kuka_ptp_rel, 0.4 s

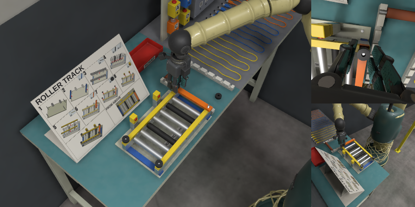R joints 132 33 56 98 -56 -79 71, 744 -133 94, 0 0 -100, -35 -94 0, 34. Torso joints 405. Base. Camera 424 652 1151, 27 -51 -82, -88 -47 0

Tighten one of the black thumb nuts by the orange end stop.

PTP_REL {A1 -4.23, A2 2.19, A3 6.28, A4 0.14, A5 -3.95, A6 -3.68, A7 -43.20}
